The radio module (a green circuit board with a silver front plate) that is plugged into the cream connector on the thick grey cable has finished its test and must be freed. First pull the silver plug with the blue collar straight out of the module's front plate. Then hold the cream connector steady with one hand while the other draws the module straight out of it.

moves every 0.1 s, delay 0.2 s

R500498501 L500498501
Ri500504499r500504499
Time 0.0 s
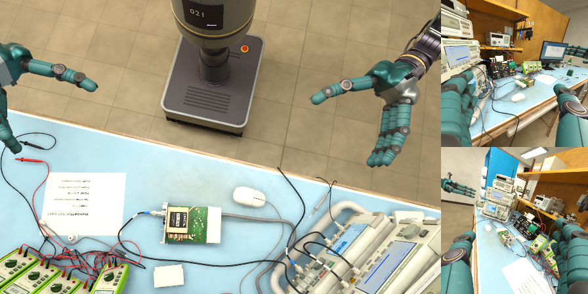C577 R393679317574507433438471427202t500381732i537616735m500616735r463616735e352579431 L591694308427507432431492572202t500620732i537383734m500383734r463383734e636581396

Ri500517493r500517493
R499499502i500527487r500527487
Ri500531483r500531483
Ri500522486r500522486
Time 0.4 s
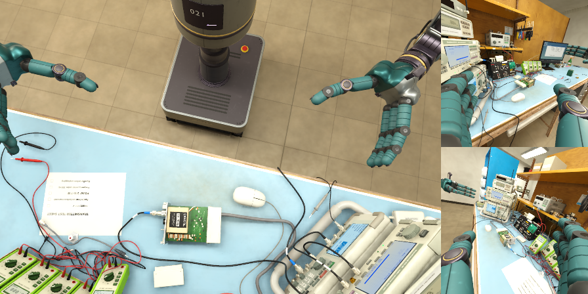C577 R394679317574507433438471427202t500381732i537633728m500616735r463633728e353579431 L591694308427507432431492572202t500620732i537383734m500383734r463383734e636581396

Ri500520485r500520485
Ri500513489r500513489
hold
Rt500501500i500503497r500503497
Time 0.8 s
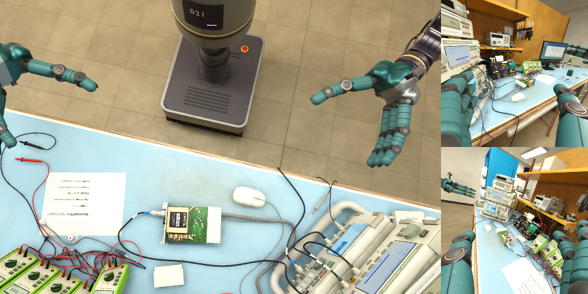C577 R393679317574507433438471427202t500380732i537661709m500616735r463661709e352579431 L591694307427507432431492572202t500620732i537383734m500383734r463383734e636581396

R500499501501500499500t500506500m500494500 L497498500
R501498500504500498500t500511500m500489500 L494498498500501499500
R502498497509500495500t500511500m500489500 L487497493500503497500
R504497494515499493500t500509499m500489499 L480497488500504496500
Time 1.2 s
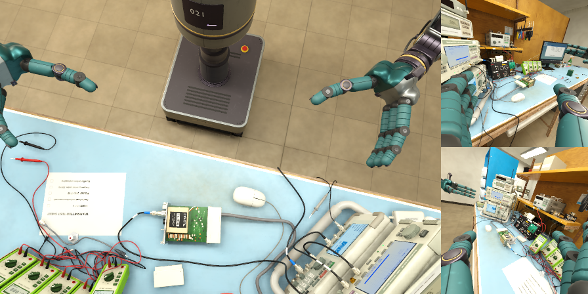C577 R394679317574507434437474427194t500387732i537664707m500609735r463664707e353578431 L590694307427507432432492573202t500620732i537383734m500383734r463383734e636581396

R506498491520499491500t500507499m500489499 L472497482501506495500
R508497489523500489500t500506500m500489500 L466498478501507494500
R509496487526501488500t500507500m500488500 L461498474501508492500
R511496485528502488500t500508500m500487500 L457500472502509491500
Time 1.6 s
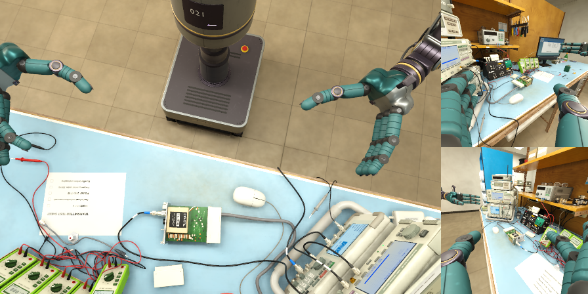C577 R396679313577515437436505423169t500397732i537664707m500595734r463664707e357575427 L579693300422512439438496578202t500620732i537383734m500383734r463383734e631578391

R512496483529503489500t500508500m500488500 L455501470502509490500
R514497482529504489500t500508500m500488500 L454503469501509490500
R514497480529505490500t500508500m500488500 L454504470501509490500
R515496479529506490500t500509500m500488500 L454506470501509490500
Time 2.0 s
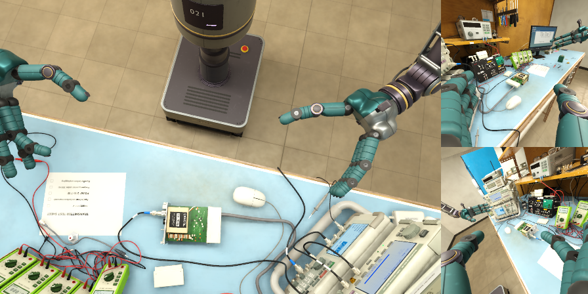C577 R401679306578526444439548437145t500406732i537664707m500579734r463664707e364570420 L560695287416523451449501586202t500620732i537383734m500383734r463383734e622576382

R516496478529507491500t500510499m500488500 L454508470501509490500
R517497478528508491500t500510499m500488500 L454510470501509490500
R517498477528508492500t500510500m500488500 L454511469501508490500
R517500477529509492500t500511500m500488500 L454513470501508490500
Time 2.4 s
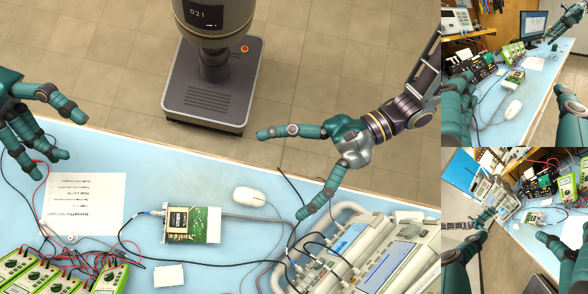C577 R408679297579537451445579472119t500417732i537664707m500564734r463664707e373567412 L540700274413535464464506593202t500620732i537383734m500383734r463383734e611577370

R517505477529510493500t500511500m500488500 L455516470501508490500
R517512477528511494500t500510500m500488500e525508469 L456519471501508490500
R517519477528512494500t500511500m500488500 L457521472500508490500
R517524477528513495500t500512500m500488500 L458523473500508490500
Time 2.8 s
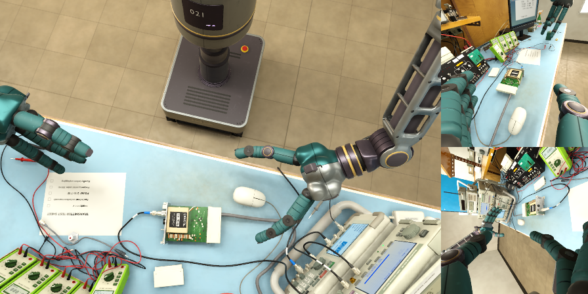C577 R415682287578548460455587517092t500429732i537664707m500550735r463664707e383568401 L521708262414547478479507597202t500620732i537383734m500383734r463383734e597583356

R517529477527513496500t500512500m500488500 L460526474500508490500
R517533477527514496500t500512500m500489500 L463528476500508491500
R517537477527515497500t500512500m500495500 L468529480500507492500
R517539477527516498500t500512500m500496500 L474529483499505492500
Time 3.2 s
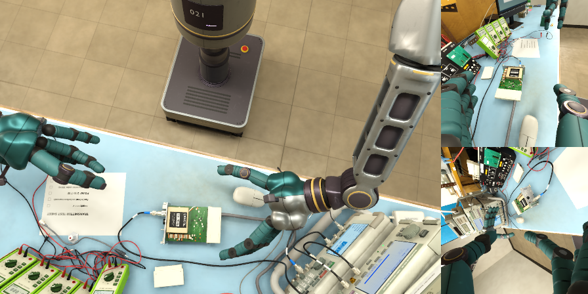C577 R422695276576557469469574560064t500442732i537664707m500535735r463664707e392577386 L504720251419558492495507600202t500620732i537383734m500383734r463383734e580595343

R518539478526516499500t500512500 L479526488499504493500
R518539479525516499500t500512500 L485522491499503495500
R516539480523516500500t500512500 L490517494499502496500
R514539481521516501500t500501500m500498500 L495511497499501497500
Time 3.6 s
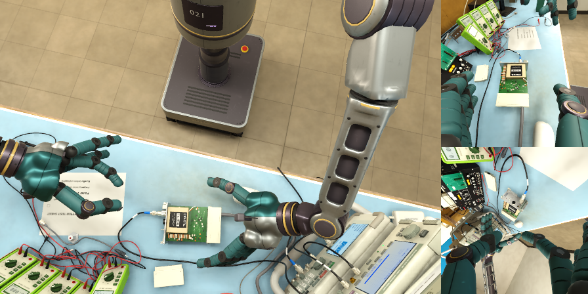C577 R429713267572566479487543590046t500457732i537664707m500531734r463664707e403592371 L494732245424565499504506600202t500620732i537383734m500383734r463383734e567606335

R514536482518515501500t500508497i500495504m500485495r500495504 L496504500
R512533485515514501500t500503500i500501500m500501500r500501500 L499500501499500499500
R509528488512512502500m500504501 L500498502
R507523490510510502500t500502501
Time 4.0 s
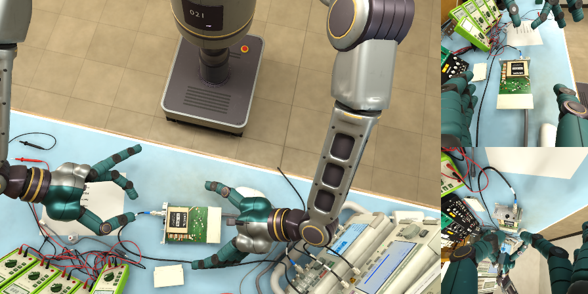C577 R435729259569571486507513599030t500464730i537662708m500523732r463662708e411610362 L493736244426567500506507600202t500620732i537383734m500383734r463383734e564609334

R505517493507507501500t500505498i500497502m500491497r500498502
R503511496504505501500t500515495i500490508m500474491r500490508
R501504499t500502500i500500501m500497500r500499500
R500499501t500496502i500504497m500512504r500503497
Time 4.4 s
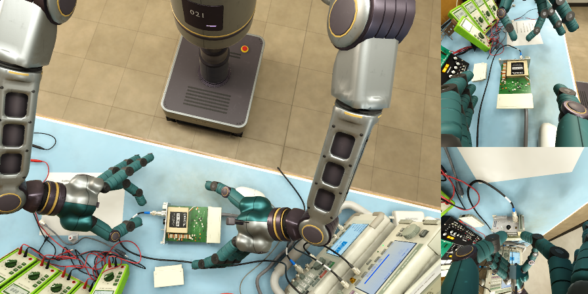C577 R437738255566574489517499599020t500470730i537660710m500518731r463661709e415621359 L493736244426567500506507600202t500620732i537383734m500383734r463383734e565609334

R499498502499501500500t500493503
Rm500509502r500503498
hold
hold
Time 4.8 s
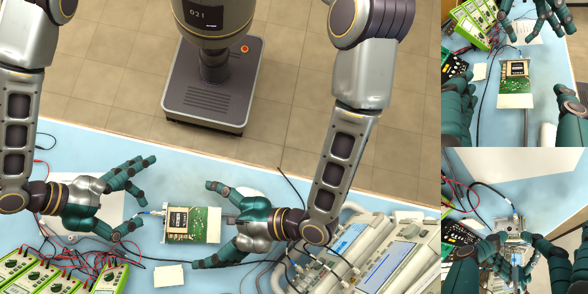C577 R437738255566574488518500598034t500467731i537664707m500529734r463664706e415620359 L493735244426567500506507600202t500620732i537383734m500383734r463383734e565609334

hold
R498496503 L499496503
R498496504 L498496503
hold
hold
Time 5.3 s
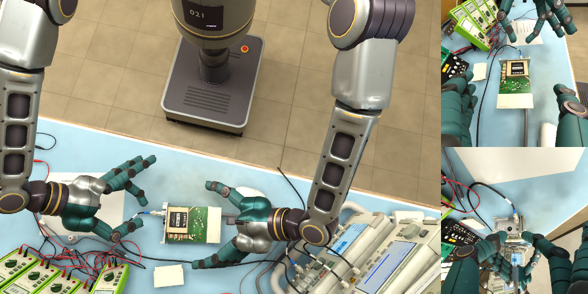C577 R437738255566574488518500598035t500467732i537664707m500530734r463664706e415619359 L493735244426567500506507600202t500620732i537383734m500383734r463383734e565608334

hold
L500498501
Li500495498r500495498
Li500481492r500481492
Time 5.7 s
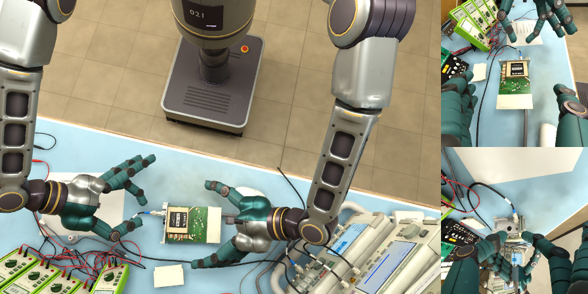C577 R437738255566574488518500598035t500467732i537664707m500530734r463664706e415619359 L493735244426567500506507600202t500620732i537383734m500383734r463383734e564608334

Li500471486r500471486
Li500469482r500469482
Li500479486r500479486
Li500481486r500481486
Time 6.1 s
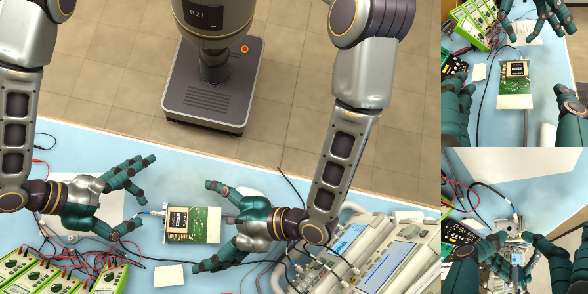C577 R437738255566574488518500598035t500467732i537664707m500530734r463664706e415619359 L493735244426567500506507600202t500620732i537359724m500383734r463359724e565608334

hold
Li500493494r500493494
Lt500498500m500502500
R501500501 L497500502t500492500m500507500
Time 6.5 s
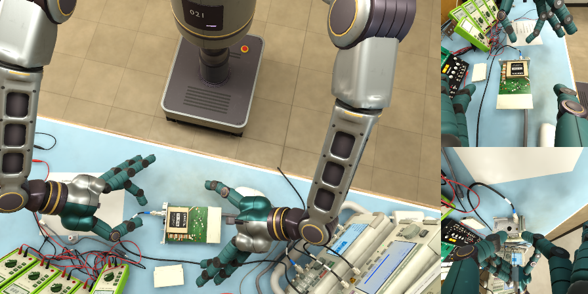C577 R437738255566574488518500598035t500467732i537664707m500530734r463664706e415619359 L493735244426567500506507600202t500620732i537337708m500383734r463337708e565608334

R503503501 L493503502t500488500m500512500
R507509501 L487507501t500489500m500511500e486511496
R509513501500500501500 L483511501500499499500t500492500m500511500e484513494
R511516501 L479515502500499498500t500494500m500511500
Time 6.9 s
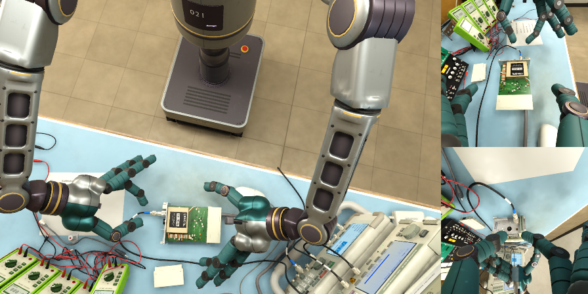C577 R438739255566574488518500598035t500467732i537664707m500530734r463664706e416621359 L491736244426567500506507600187t500610732i537336707m500394735r463336707e562610334

R511517501500500501500 L479516503t500494500m500511500
R510519501 L480516502499500498500t500493499m500511499
R509518500500500501500 L482517502t500493499m500511500
R508517501501500501500 L483517501500499498500t500492499m500512500
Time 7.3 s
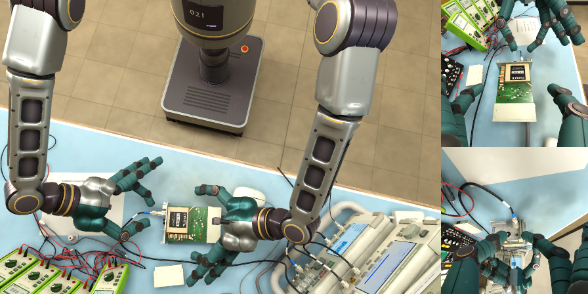C577 R443747255565575489518499598035t500467732i537664707m500530734r463664707e418626357 L483743244427568500506506600165t500601733i537336707m500408735r463336707e557614332

R508516501 L486517502t500492500m500512500
R506513501 L489514502t500491500m500512500
R505511502t500501500m500499500 L492512502499499499500t500491500m500512500
R503507502t500504500m500495500 L495508501t500490500m500512500
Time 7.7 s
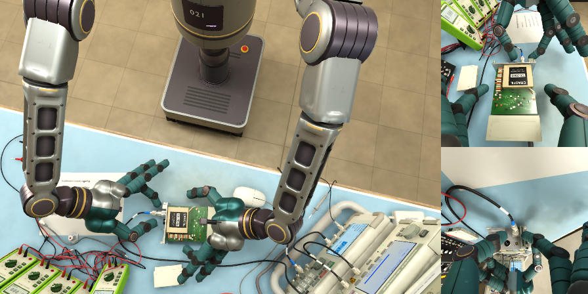C577 R446755254564576490517498598035t500467732i537664707m500530734r463664707e420633356 L476751244428570500506505600141t500592732i537336707m500423734r463336707e553619330

R502504502500500501500 L497504501t500490500m500512500
Rt500504500m500495500 L499502502t500490500m500499500
Rt500504500m500495500 Lt500490500
Rt500504500 Lt500490500
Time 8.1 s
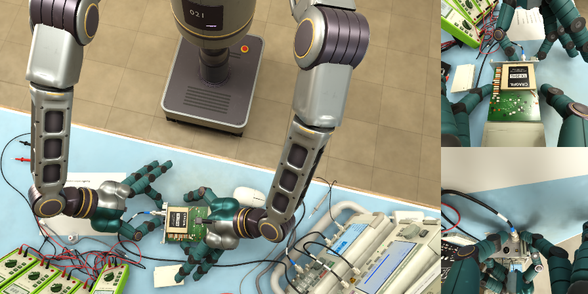C577 R447759254564576490517498598028t500470732i537664707m500526734r463664707e421635356 L474755244429570499505506600119t500581732i537336707m500434735r463336707e552621330

Rt500504500m500495500 L500497501t500490500
Rt500504500m500495500 Lt500490500
Rt500504500m500495500 Lt500489500
Rt500504500m500501500 Lt500499500m500503500
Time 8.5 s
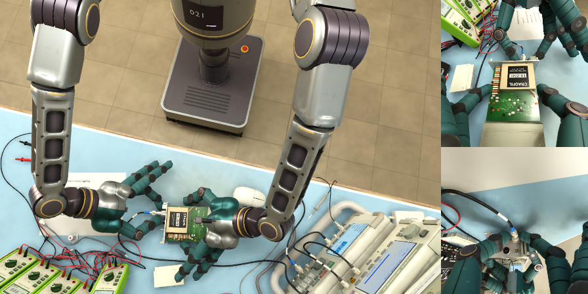C577 R447758254564577490517498598018t500475731i537664707m500521735r463664707e421635356 L474756244429570499505506600111t500570732i537336707m500430734r463336707e552621330

Rt500509497i500497502m500485494r500497503 Lt500489499i500505504m500523498r500505504
Rt500521491i500491507m500467484r500492507 Lt500475496i500510508m500544493r500510508
Rt500522490i500490508m500464482r500490508 L500498501t500463492i500510508m500556486r500510508
R499499502t500520491i500490508m500467484r500490508 Li500510508m500551487r500510508
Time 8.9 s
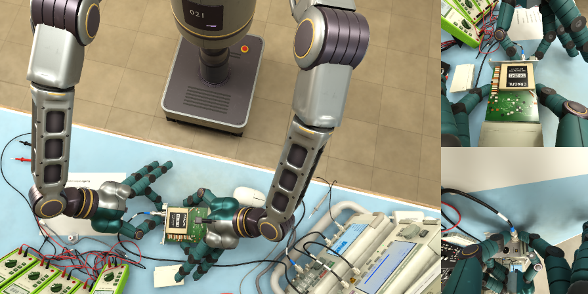C577 R447758254564577490517498598013t500477732i537661709m500519734r463663708e421635356 L474756244429570499505506600101t500565732i537339709m500436734r463339709e552621330

Rt500523489i500490507m500463481r500490508 Lt500459491i500510507m500556485r500510507
Rt500526487i500489507m500458477r500490507 Li500511507r500511507
Rt500530485i500489507m500454473r500489507 Li500511507r500511507
Rt500531484i500489507m500452472r500491506 Li500511507r500511507
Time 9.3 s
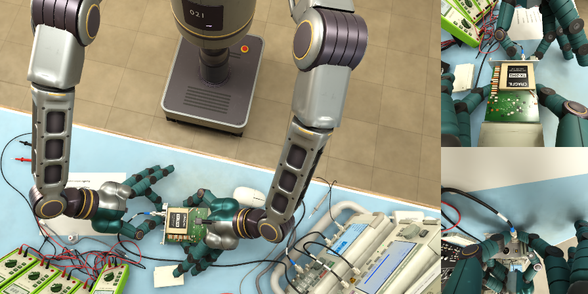C577 R448758254564577490517498598012t500478731i537648719m500518734r463650718e421635356 L474756244429570500505506600098t500564731i537352719m500437734r463352719e551622330

Ri500489506r500489506 Li500511506r500511506
Ri500489506r500491505 Li500511506r500511506
Ri500489506 Li500511506r500511506
Ri500490506r500494503 L501497501t500460491i500508504m500558484
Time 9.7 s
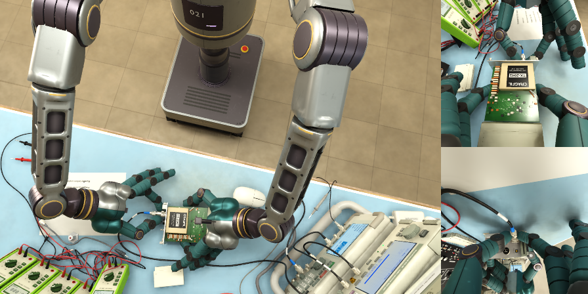C577 R447758254564577491517497598011t500478731i537641723m500518734r463636727e421636356 L474756244429570500505506600098t500564732i537366727m500437734r463366727e551622330

R499499502
Ri500489506r500495502
R498499502i500489506r500496502
R495499502i500489506r500496501
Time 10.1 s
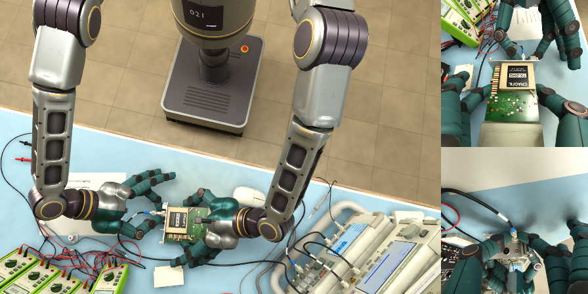C577 R447758254564577492517497598011t500478731i537639725m500518734r463629731e421636356 L474756245429570499506506600098t500564731i537376732m500437734r463370730e552621330

R492499502
R489500502i500489506
R486500502
R482500502i500489506
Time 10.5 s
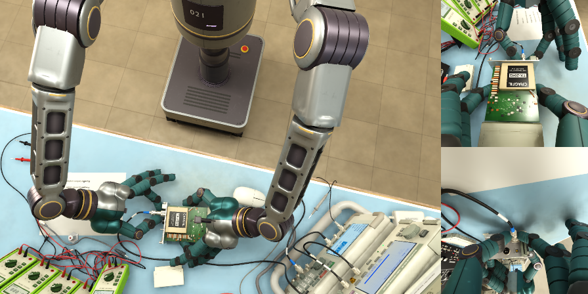C577 R447758254564576492517496598011t500478731i537636726m500518734r463624732e420637356 L474756245429570499505506600098t500564732i537376732m500437734r463370730e551621330

R478500502
R478500503
R484501502
R484501502
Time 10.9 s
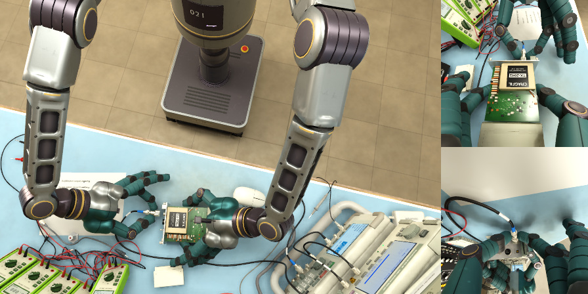C577 R440758255564576492519495598011t500479730i537631730m500518734r463624732e417639357 L474756244429570499505507600098t500564731i537376732m500437734r463373731e552621330

R482500502
R481499502
R482499502
R484500502
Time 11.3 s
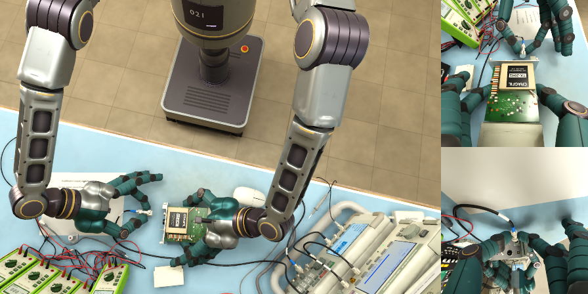C577 R434758255564577491519495598011t500479730i537630730m500518734r463624732e414642358 L474756244429570499506507600098t500564732i537376732m500437734r463373732e552621330

R487501503t500515493i500498501m500474488 Lt500465493i500496498m500551487r500499499
R491502503t500501500i500501500m500499500 Lt500487499i500481490m500524497r500483491
R494502502t500499500m500501500 Lt500512501i500469482m500492501r500474485
Rt500499500m500501500 Lt500521500i500473482m500480501r500474483
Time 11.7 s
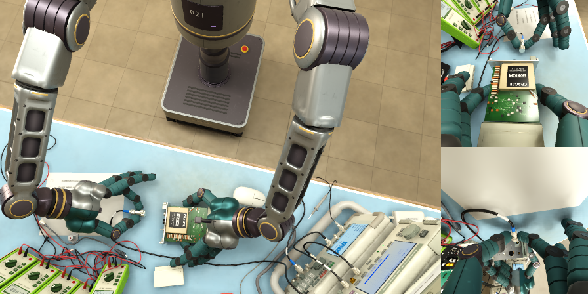C577 R429758255564576491519495598013t500478731i537630730m500519734r463624732e411645359 L474756244429570499505507600099t500565732i537369729m500437734r463369729e552621330

R497502503t500498499i500499500m500501499 Lt500522499i500480485m500477500r500482487
Rt500498499i500499500m500501499 Lt500514499i500488490r500486489
Rt500491501i500509495m500510500r500516492 Lt500504499m500496499
Rt500491501i500526483m500510500r500522488 Lt500499500m500501500
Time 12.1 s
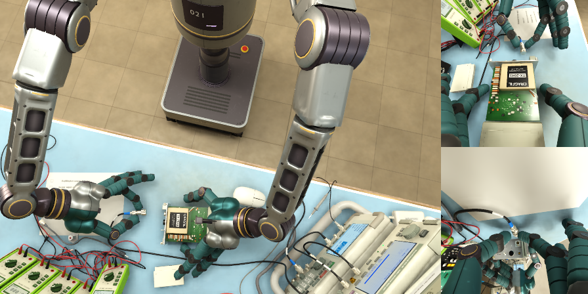C577 R429758255564576491519495598017t500476730i537631730m500521734r463624732e410647359 L475755244429570499505506600142t500586732i537338709m500416735r463340710e552621330

Rt500492501i500528481r500522487 Lm500502500
R500499503i500521485m500504501r500520487
Ri500513489r500516489 L500498502
Ri500506495r500512490
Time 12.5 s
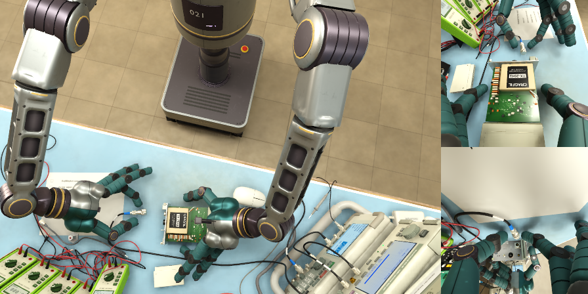C577 R428759255564576491518497598036t500467731i537659711m500531734r463651717e410646359 L474756244429570499505506600141t500585732i537336707m500416735r463336707e552621330

Rr500506494
Ri500503497r500504496
Ri500501499
R500494503i500501499 L501494501
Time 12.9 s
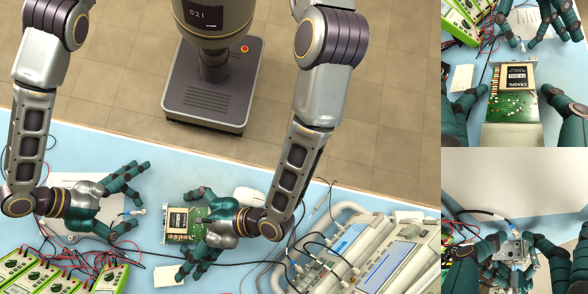C577 R428759255564577490517498598037t500466731i537664707m500532735r463663707e410645359 L474756244429570499505506600141t500585732i537336707m500417735r463336707e552621330

R501490503 L503490501
R502482503 L507483501501500501500
R503476502499500500500t500497501m500503500e505491497 L512480502501501502500
R506471501t500491501m500508500 L518479501501501502500
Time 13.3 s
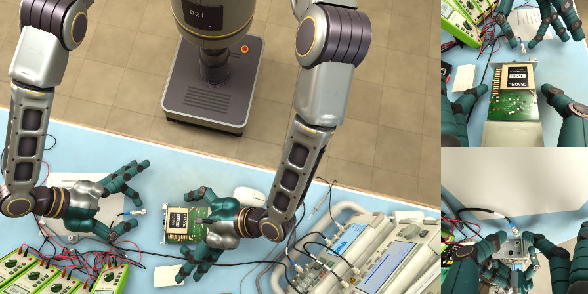C577 R429756255564576490518498598038t500466731i537662708m500532735r463664706e410641359 L476753244429570499505506600141t500585732i537336707m500417735r463336707e553619331

R511471500500499499500t500486500m500513499 L521481500501500502500
R515474499t500483500m500516500 L524486500502500503500
R518476498t500482500m500518500 L526488499
R523479496499500499500t500481500m500518500 L527491499501501503500
